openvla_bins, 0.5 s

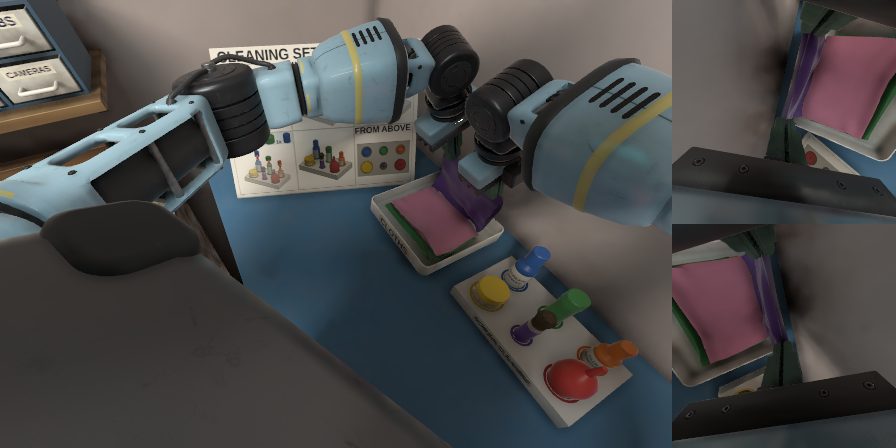R 282 -60 523, 37 41 83, 81 -58 -8, 2. L 232 -144 585, 38 40 83, -81 58 9, 2. Base. Head 36 52. Camera 483, 0 -62 -79

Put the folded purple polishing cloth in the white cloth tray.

112 142 133 131 132 125 0 111 142 132 131 132 125 0 128 128 128 128 128
